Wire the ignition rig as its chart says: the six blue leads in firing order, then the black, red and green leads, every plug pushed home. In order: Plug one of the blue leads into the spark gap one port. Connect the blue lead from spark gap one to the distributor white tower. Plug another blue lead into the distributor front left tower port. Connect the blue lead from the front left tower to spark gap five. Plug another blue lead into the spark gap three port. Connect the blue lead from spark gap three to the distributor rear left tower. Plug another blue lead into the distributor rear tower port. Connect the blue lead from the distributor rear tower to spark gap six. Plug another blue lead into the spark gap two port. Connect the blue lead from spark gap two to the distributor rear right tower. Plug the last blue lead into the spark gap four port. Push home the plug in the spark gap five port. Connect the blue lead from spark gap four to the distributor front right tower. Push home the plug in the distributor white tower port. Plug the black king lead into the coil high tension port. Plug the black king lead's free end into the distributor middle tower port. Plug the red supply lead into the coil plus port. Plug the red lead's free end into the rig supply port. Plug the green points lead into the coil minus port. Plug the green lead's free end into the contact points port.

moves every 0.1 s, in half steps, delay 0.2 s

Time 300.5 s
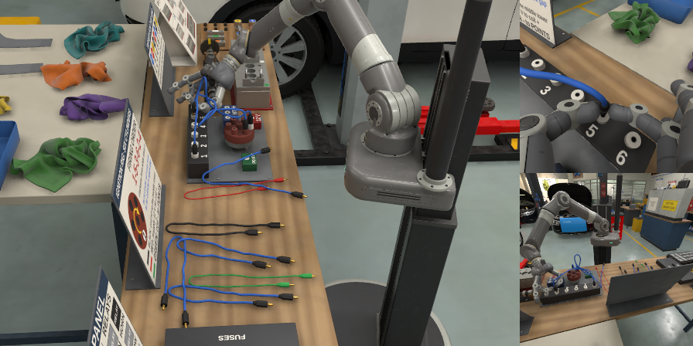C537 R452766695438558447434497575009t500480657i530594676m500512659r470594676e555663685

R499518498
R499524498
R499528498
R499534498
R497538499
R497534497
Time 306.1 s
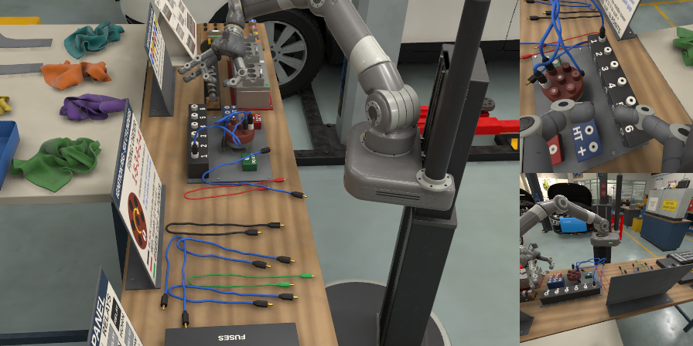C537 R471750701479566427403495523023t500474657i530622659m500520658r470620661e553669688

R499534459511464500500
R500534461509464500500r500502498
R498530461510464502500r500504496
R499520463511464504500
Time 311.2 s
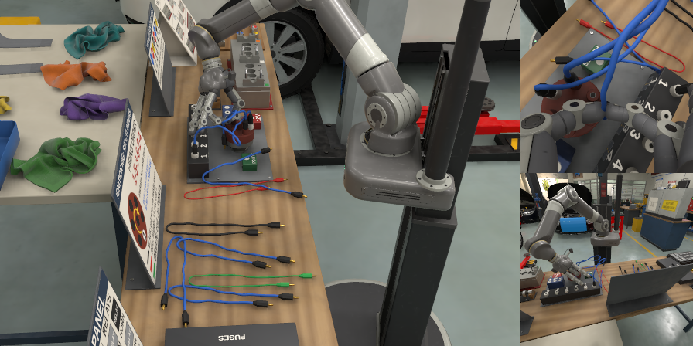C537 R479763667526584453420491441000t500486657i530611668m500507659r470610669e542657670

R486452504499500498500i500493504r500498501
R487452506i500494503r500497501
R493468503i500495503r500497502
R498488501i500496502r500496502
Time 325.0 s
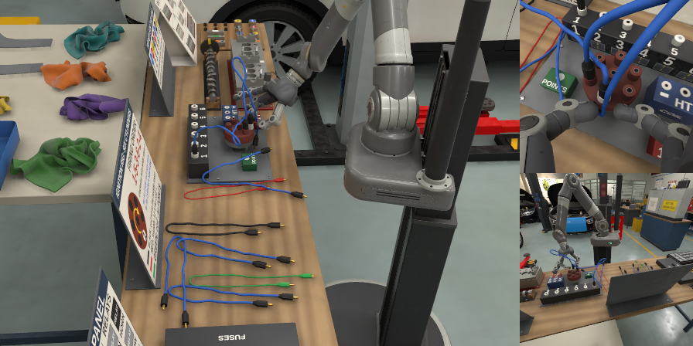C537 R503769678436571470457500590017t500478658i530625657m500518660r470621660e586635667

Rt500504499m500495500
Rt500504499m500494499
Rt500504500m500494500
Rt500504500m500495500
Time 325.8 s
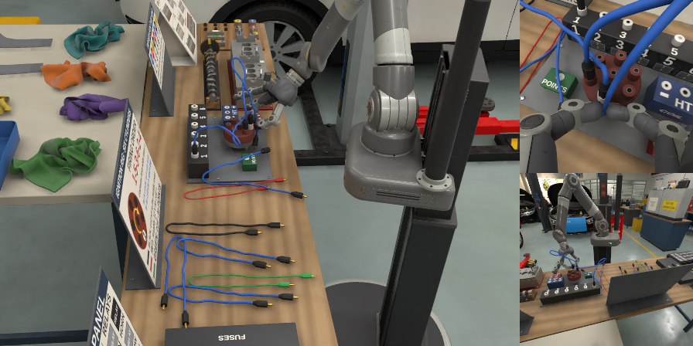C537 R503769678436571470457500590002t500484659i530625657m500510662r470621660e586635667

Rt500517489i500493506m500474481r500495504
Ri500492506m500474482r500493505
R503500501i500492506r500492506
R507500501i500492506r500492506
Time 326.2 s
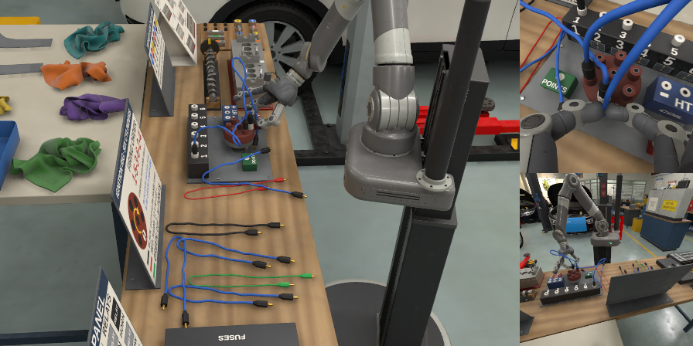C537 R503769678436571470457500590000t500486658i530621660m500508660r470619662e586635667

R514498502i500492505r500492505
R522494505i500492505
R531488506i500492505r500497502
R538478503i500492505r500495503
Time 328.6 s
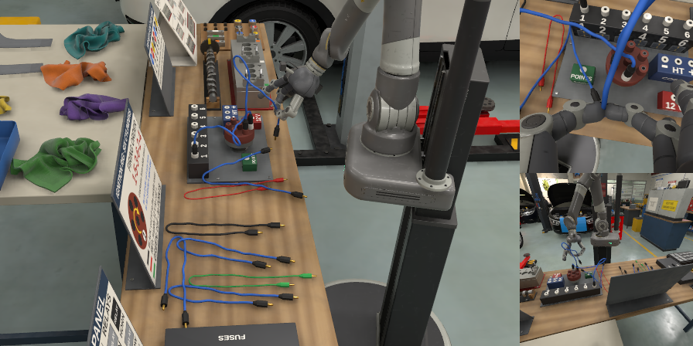C537 R519754668441580488479499598000t500487658i530594676m500507660r470595676e589619627

hold
hold
R498500496501502497500
R498498490502502490500
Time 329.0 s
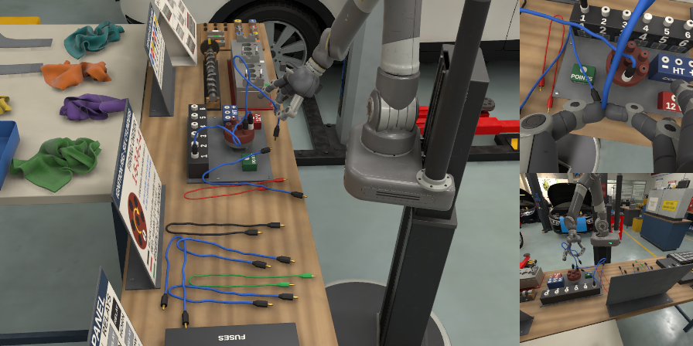C537 R519754668441580488479499598000t500487658i530594676m500507660r470595676e589619627

R496496482504504480500
R497498473508506474500
R496498467509508472500
R498498466508508470500
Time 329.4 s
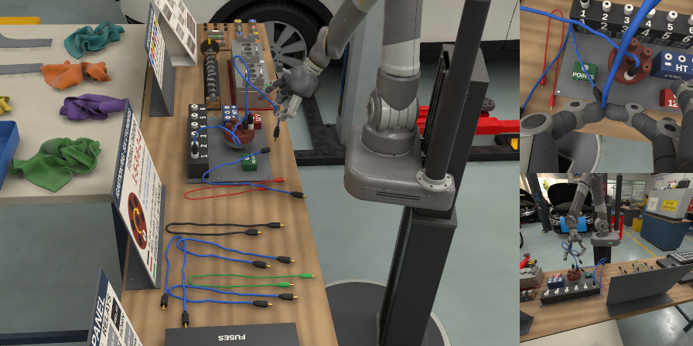C537 R518754666447585490481499598000t500487658i530594676m500507660r470595676e588618622

R498498466507508471500e491500451
R497500464507510471500e488502459
R496502458507514471500
R496502447506516473500
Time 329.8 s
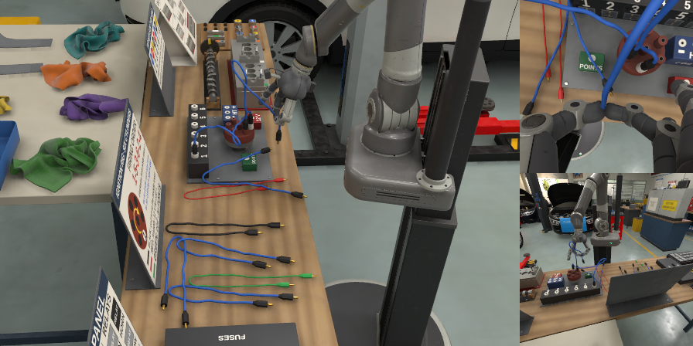C537 R518754659466594498486497599000t500487658i530594676m500507660r470595676e588618610

R498502437504520474500
R498506426505526476500
R498508422504528479500e482506469
R499508424503526481500e476508465
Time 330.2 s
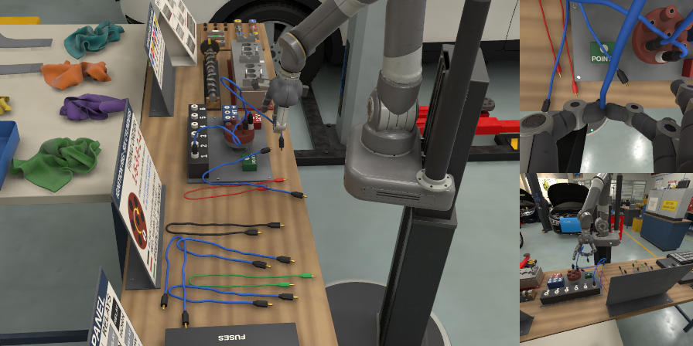C537 R518755648487599506497494600000t500487658i530594676m500507660r470595676e586618603

R497508429501524482500e472508467
R497512429500522485500e471508474
R495516425499520487500e470510478
R494522424498520490500e471512474
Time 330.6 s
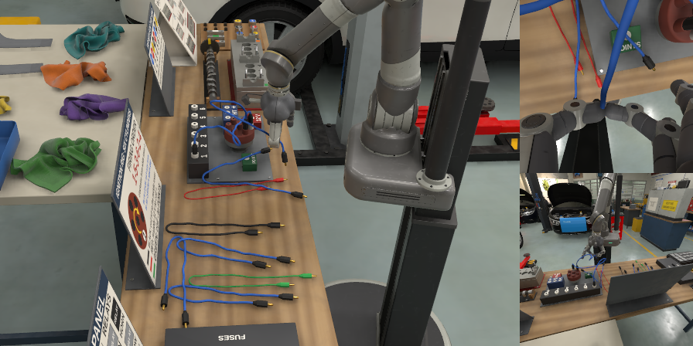C537 R518757632503599510516489598000t500487658i530594676m500508661r470595676e581620594

R495526425499518492500e470516463
R496526432499516494500e472514471
R495522439498514495500e475508494
R497516453498510496500e482502508
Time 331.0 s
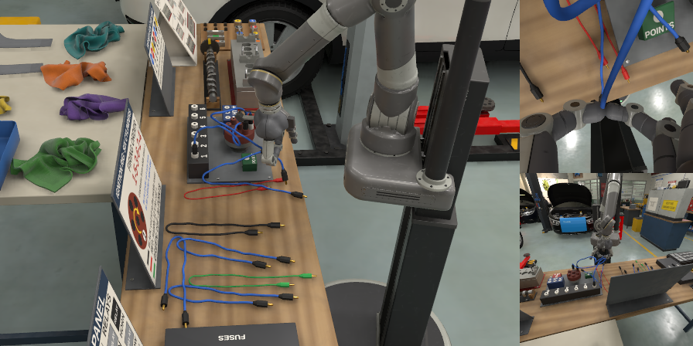C537 R517761615513599510530487594000t500487658i530594676m500508661r470595676e574623586

R498510472499506498500e487500510
R498504486e493500508
hold
R500500500498500501500
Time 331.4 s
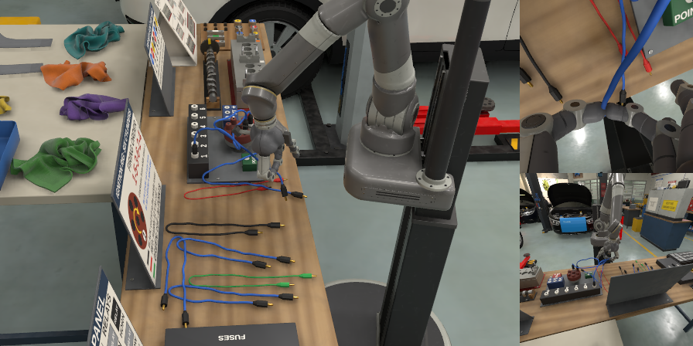C537 R517765605517598509537485592000t500487658i530594676m500508661r470595676e570624585

hold
hold
R502488499499502498500
R502476499e514496502
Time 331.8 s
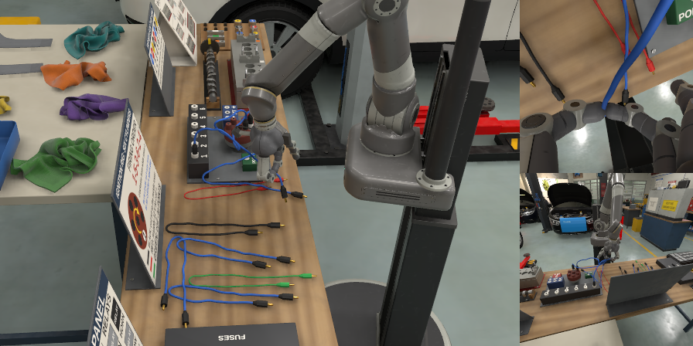C537 R517766604517598508537486592000t500487658i530594676m500508661r470595676e570624586

R503460497500502496500e523494503
R505448491500504491500e527490516
R505444491500504491500
R506446493501504493500
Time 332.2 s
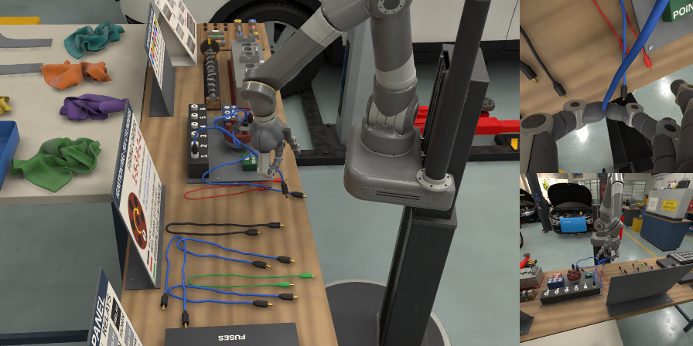C537 R517760604519598507539486591000t500487658i530594676m500508661r470595676e573623587

R504460494501502493500
R502474495500502496500
R499488498
hold
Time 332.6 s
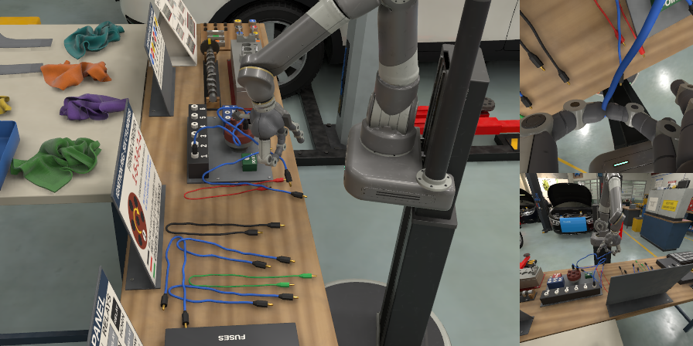C537 R518749602524597507540483590000t500487658i530594676m500508661r470595676e578621594

hold
hold
hold
hold
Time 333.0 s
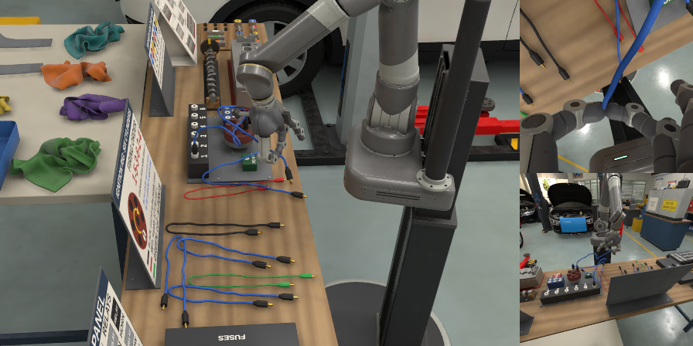C537 R518748602525597507541483590000t500487658i530594676m500508661r470595676e579620595

hold
R503484503502498504500
R508468507503498507500
R510462513504498509500
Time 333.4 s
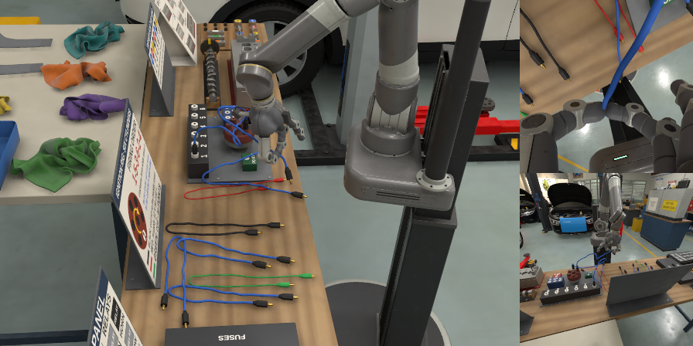C537 R518748602525597507541483590000t500487658i530594676m500508661r470595676e579620595

R508462514506498508500e530496620
R507462510506498508500e531504598
R508462512504498509500e533508579
R503468527503496507500e528512573
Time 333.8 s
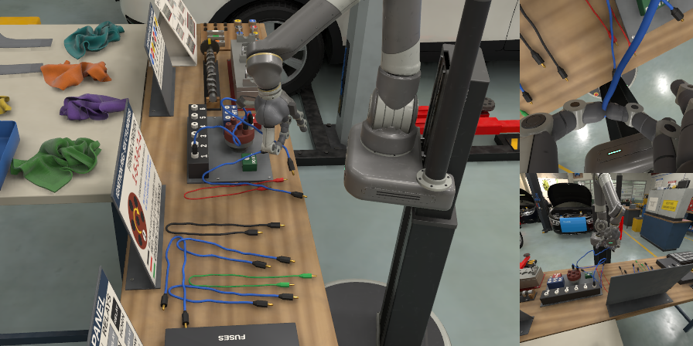C537 R520740604519598510540483590000t500487658i530594676m500508661r470595676e586618619

R496480541500496504500e516514565
R487506550494496496500e495506524
R482528557491494489500
R481532546491494489500
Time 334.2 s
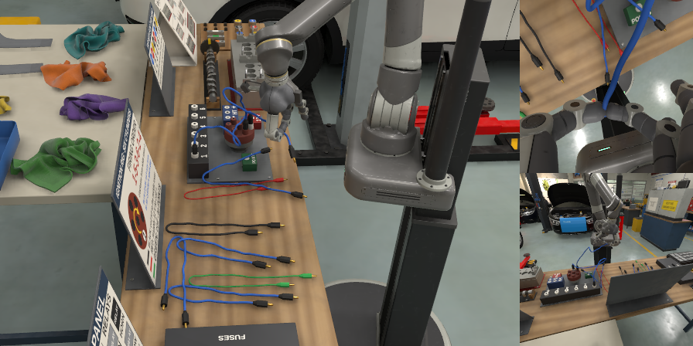C537 R520734610512599512539484591000t500487658i530594676m500508661r470595676e592621637

R487526530495496494500
R492520521497498497500e475498478
R491518519497498497500e475504513
R490522517497498497500e472512541
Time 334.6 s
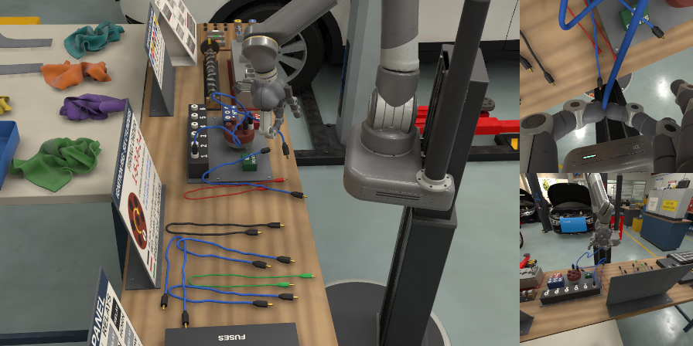C537 R517740620519598506535488593000t500487658i530594676m500508661r470595676e586619629

R496534500498500496500e466516546
R503548477501504497500e456518539
R508554459504504498500e453516528
R510556449504504498500e450518520
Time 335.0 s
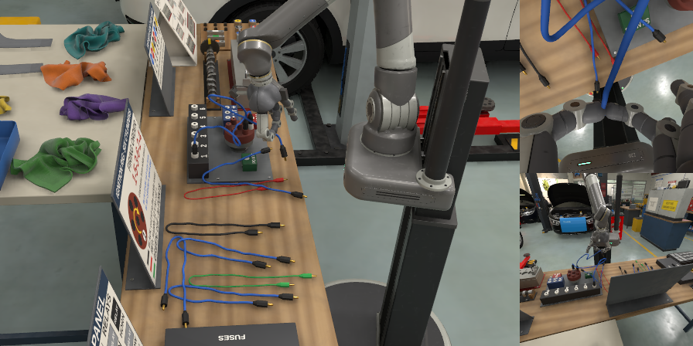C537 R515745622522597503534489593000t500487658i530594676m500508661r470595676e579621636

R512556449504504500500e446520516
R512556449504506500500
R510554449504506500500
R511552451502504499500
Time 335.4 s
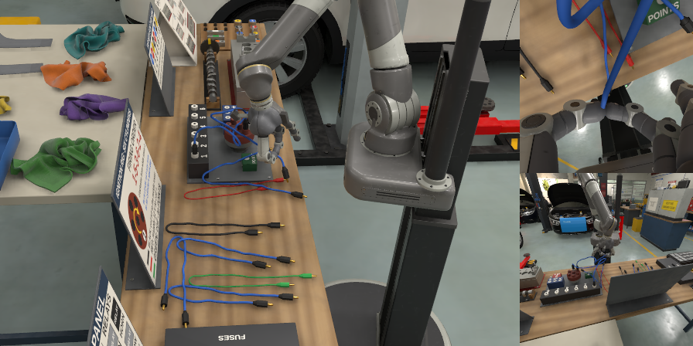C537 R518758612525597506537485592000t500487658i530594676m500508661r470595676e567626642

R510540463502504499500
R505524476
R503510488
hold
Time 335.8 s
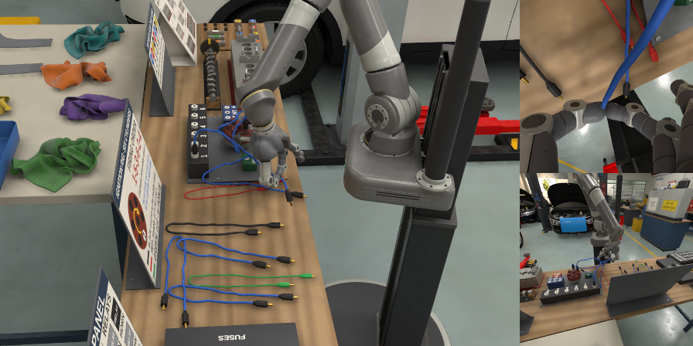C537 R520769602526596507540482590000t500487658i530594676m500508661r470595676e554631642

R500500500
hold
hold
hold
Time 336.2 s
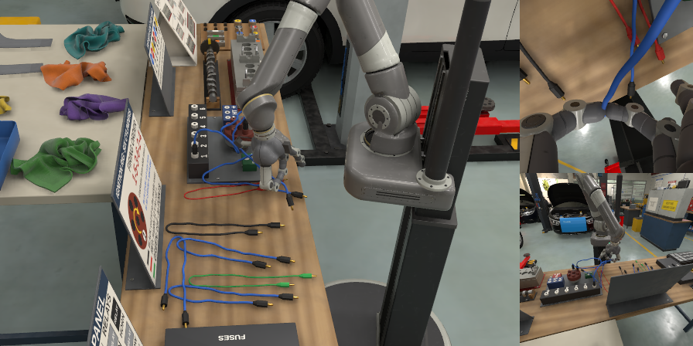C537 R520770601526596507541483590000t500487658i530594676m500508661r470595676e553632641

R501512497
R500526496
R499538494e462524508
R498544495502502499500e456528509
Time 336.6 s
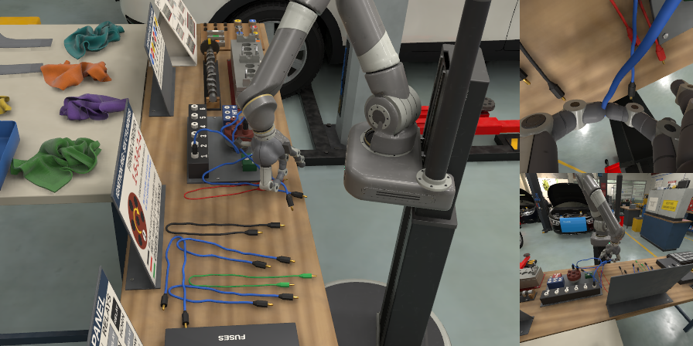C537 R520771600526596507540483590000t500487658i530594676m500508661r470595676e552632641

R495540502504506498500e457528502
R489534509508508499500e463524497
R486528513508508499500
R489526514505506498500
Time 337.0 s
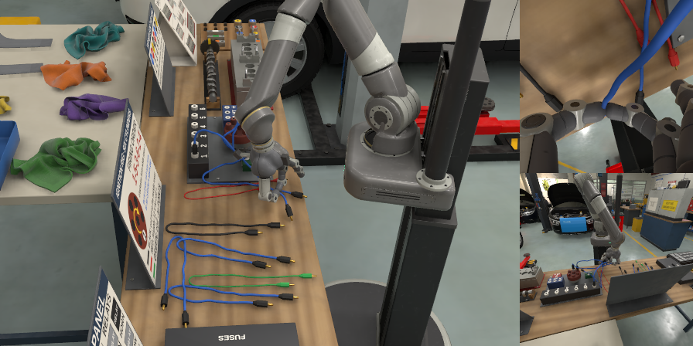C537 R520780600527596508542481589000t500487658i530594676m500508661r470595676e542638643

R490526513504504498500
R493524510
R494518507
R495512504
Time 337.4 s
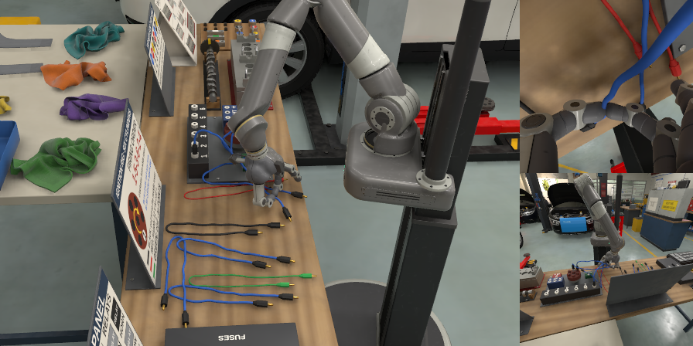C537 R517787603529595511546476585000t500487658i530594676m500508661r470595676e536643643

R497506503
hold
R500500500
hold
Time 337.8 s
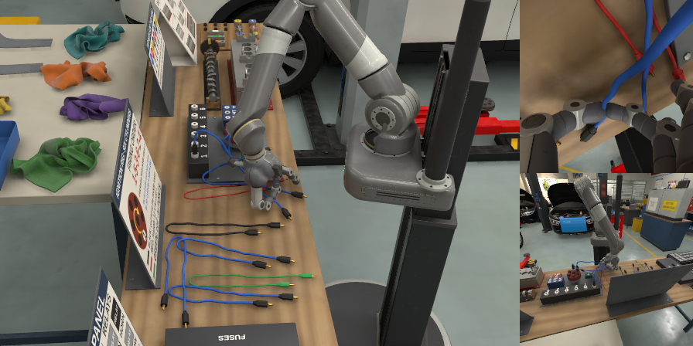C537 R516790604529595511546476585000t500487658i530594676m500508661r470595676e534645643

hold
Rt500511493i500506497m500481486r500505498
Rt500499497i500519490m500498494r500516491
Rt500488501i500520489m500513499r500522487
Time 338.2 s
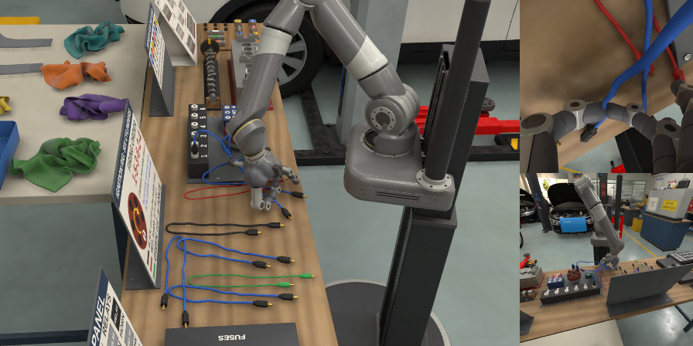C537 R516790604529595511546476585000t500487658i530594676m500508661r470595676e534645643

Rt500486501i500521487m500516499r500520487
Rt500486502i500514489m500517500r500517487
Rt500492501i500511491m500509501r500510492
Rt500497500m500503500
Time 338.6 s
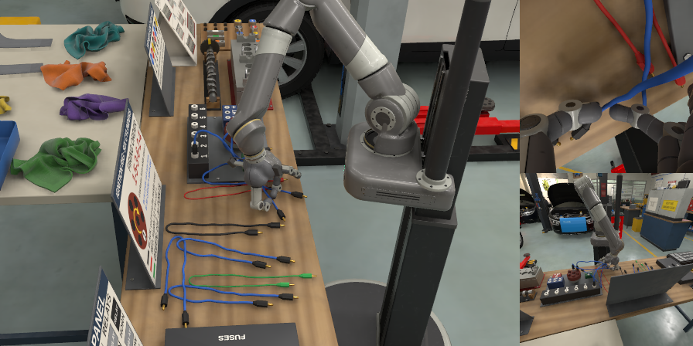C537 R516790604529595511546476585014t500480657i530614666m500517659r470615665e534645643

Rt500501500m500499500
Rt500501500
hold
hold
hold
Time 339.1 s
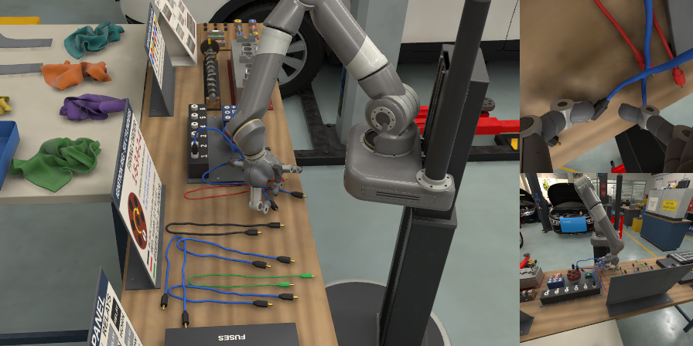C537 R516790604529595511546476585029t500473658i530625657m500525660r470625657e534645643

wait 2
R500494500
R500488500
R502478499
R504468498500502500500
R509460491496508502500e536474508
R519454485492512501500
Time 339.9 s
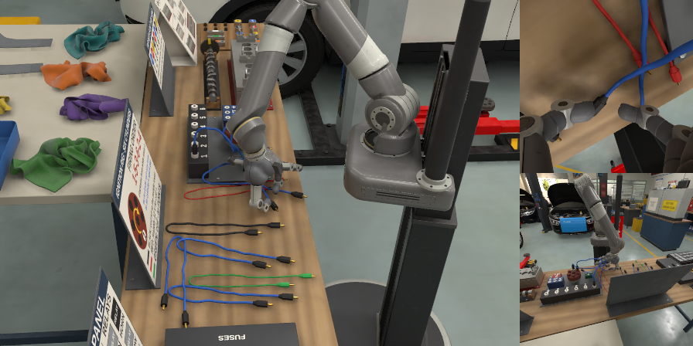C537 R516787604529595511546476585029t500473658i530625657m500525660r470625657e536643642

R527450481489516500500
R529450476487520501500
R523460479490518502500
R516472486492512501500
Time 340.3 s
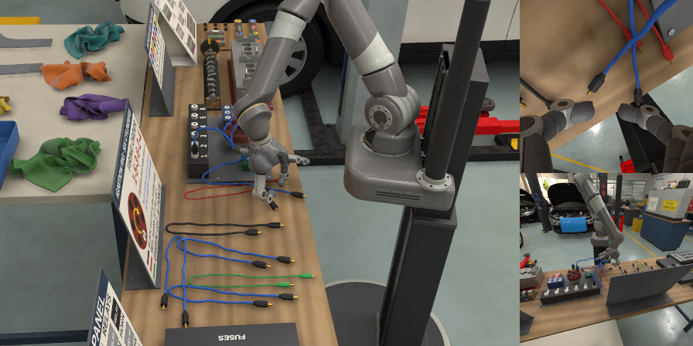C537 R520777601528596504554481582029t500473658i530625657m500525660r470625657e546636643

R507486492
hold
R500500500
hold
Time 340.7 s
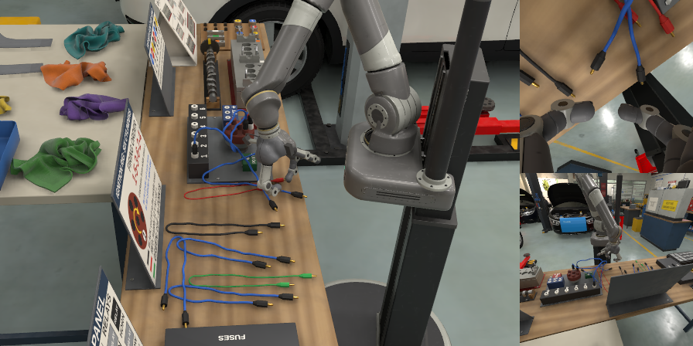C537 R524770597526596496561486578029t500473658i530625657m500525660r470625657e556631643

hold
R496496502499504498500
R492492506497510499500e506502513
R486490508497518499500e509502516
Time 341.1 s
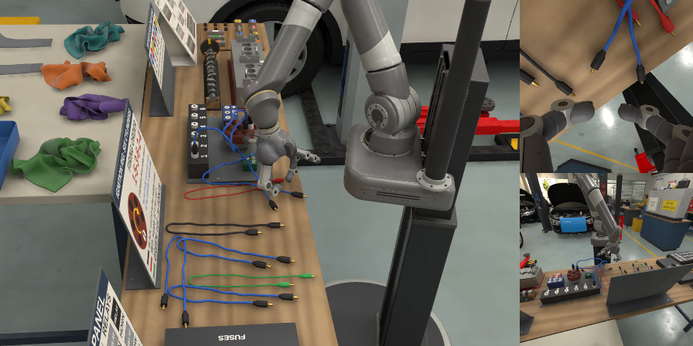C537 R524770597527596496561486578029t500473658i530625657m500525660r470625657e556631643

R485488511497526497500e511502515
R484490509497530497500e512500512
R486496508497534499500e511500510
R486500508497534499500
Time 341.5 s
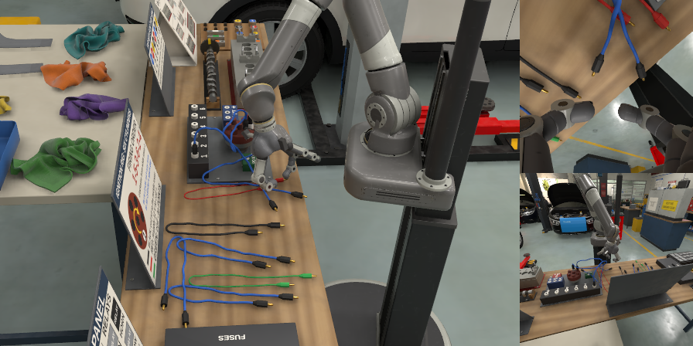C537 R521768599527596489573487567029t500473658i530625657m500525660r470625657e558631646

R487500510497534499500
R484504509497528499500
R486512508497522499500
R492518506497514499500e489506500
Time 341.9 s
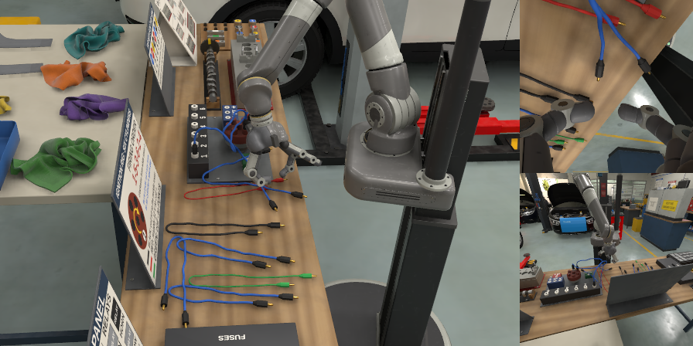C537 R517768601524595481588487547029t500473658i530625657m500525660r470625657e560631648

R497518503e488502492
R500512500e491502495
Re497500499
R500500500
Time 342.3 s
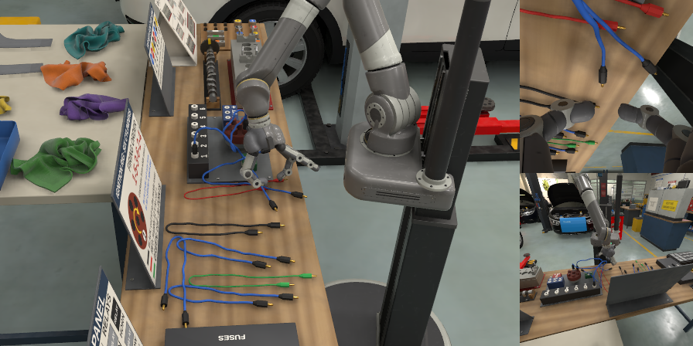C537 R516771602523595477591487539029t500473658i530625657m500525660r470625657e558632648

hold
R500500500500502500500
R501506502495502498500
R501514502488502497500
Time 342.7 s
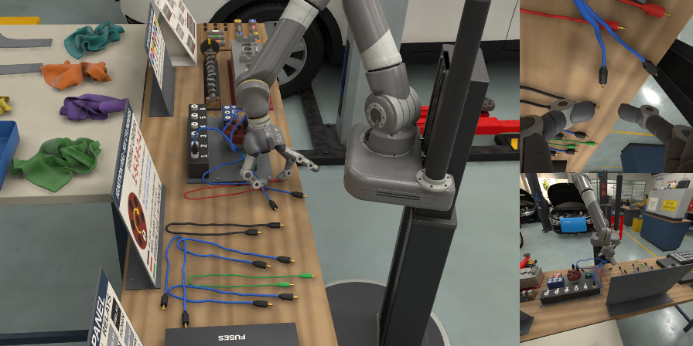C537 R516772602523595478591487539029t500473658i530625657m500525660r470625657e557632648

R500528504479502492500
R500538504473504488500
R501544506470504487500
R501544506470504487500
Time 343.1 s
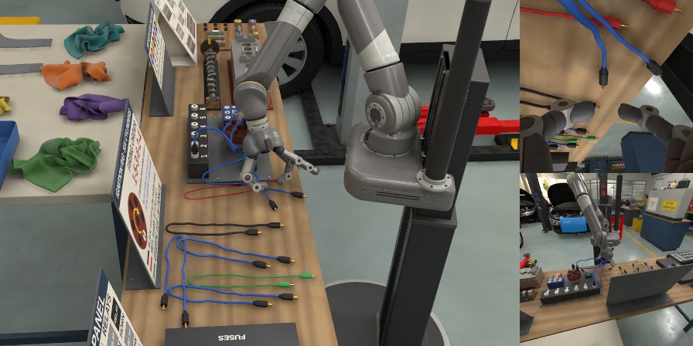C537 R516776602527590466591487539029t500473658i530625657m500525660r470625657e554637655

R502544504474504490500e479582575
R502544504481504493500e482572558
R503538501489502496500
R503530501
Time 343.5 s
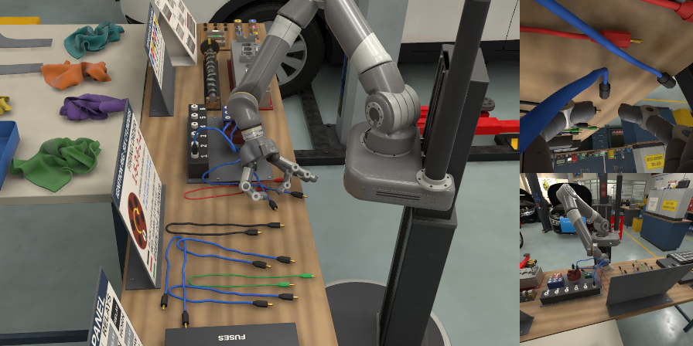C537 R516786602534578448591487539029t500473658i530625657m500525660r470625657e548655673

R501520502
R500512500
R500504500500500500500
hold
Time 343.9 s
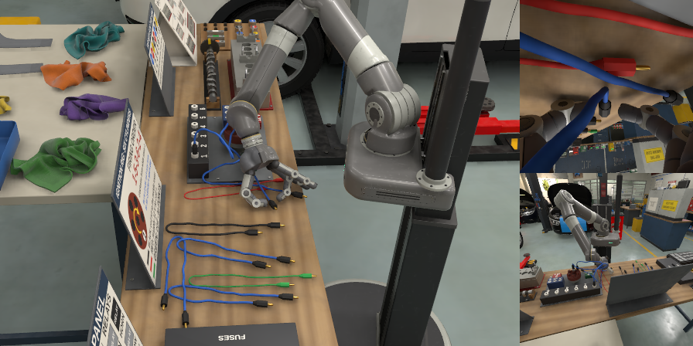C537 R517791603534576445591487539029t500473658i530625657m500525660r470625657e544663678

hold
Rt500504500m500495500
hold
Rm500495500
Rt500503500m500495500
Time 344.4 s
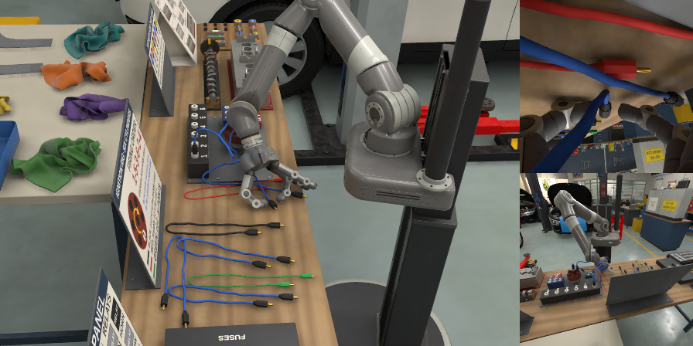C537 R517792603534576445591487539027t500474657i530625657m500524660r470625657e544663678

Rt500503500m500495500
Rt500503500m500495500
Rt500504500m500495500
Rt500504500m500495500
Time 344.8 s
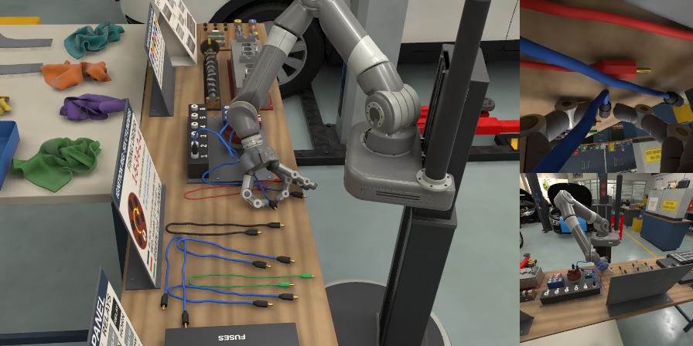C537 R517792603534576445591487539017t500478658i530625657m500518660r470625657e544663678

Rt500504500m500500501
Rt500502498i500498502m500494497r500498501
Rt500507495i500495504m500486491r500495504
Rt500511492i500493506m500478485r500493506
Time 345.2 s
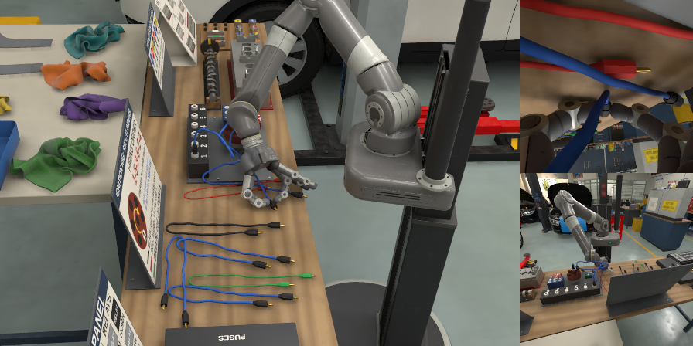C537 R517792603535576445591487539011t500481658i530625657m500515661r470625657e544663678

Rt500512492i500492506r500492506
R500494500t500513493i500492506m500479487r500492506
R499488498t500510495i500492506m500484491r500492506
R499482498t500507497i500492505m500488495r500492505
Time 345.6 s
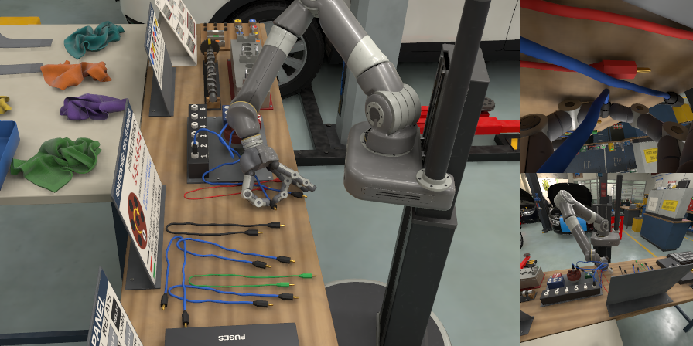C537 R517792603534576445591487539009t500481657i530619662m500513659r470618662e544663678

R499478498i500492505r500492505
R498478501i500492505m500488494r500492505
R498482501t500507496i500492505r500492505
R500490500i500492505r500492505
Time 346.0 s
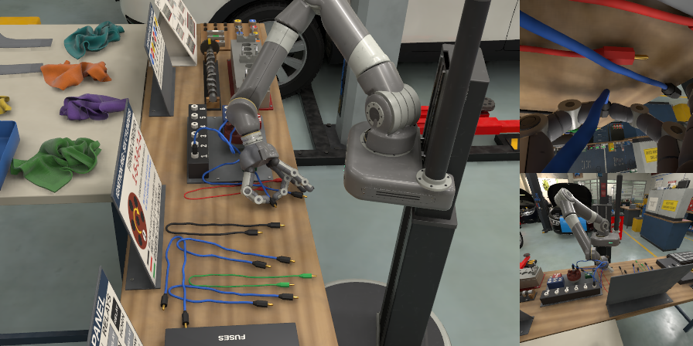C537 R517788602534576445591487539009t500481658i530609669m500513660r470608669e546660677

Ri500492504r500492504
hold
hold
Ri500497501r500497501
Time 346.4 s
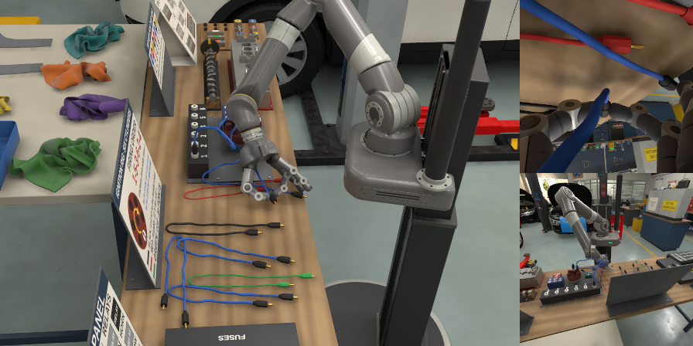C537 R516786602534576445591487539009t500481658i530600674m500513660r470599674e547658676

Rt500508496m500487493
Rt500507496m500489493
Rt500508496m500487493
Rt500510495m500485491
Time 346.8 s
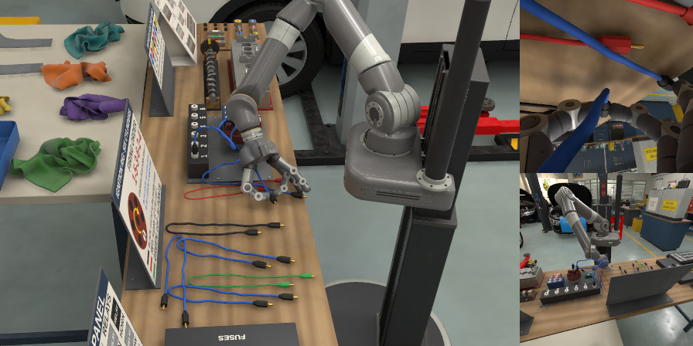C537 R516786602535576445591487539009t500481658i530596676m500513660r470595676e547659676

Rt500511493m500483489
hold
Rt500512493m500481489
hold
hold
